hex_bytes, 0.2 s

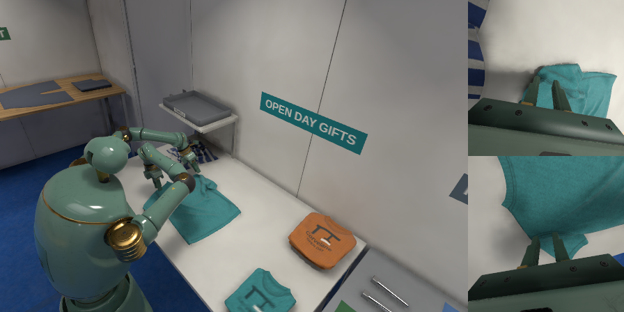R -338 931 1051, 15 99 -5, 63 -14 -76, 26. L -158 936 1216, 48 87 -11, 49 -36 -79, 25. Base. Camera 997, 3 56 83, 100 -5 0

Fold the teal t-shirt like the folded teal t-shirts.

8E99D3719864809809C4884D8FA79A8FD82B80BBE7800800800
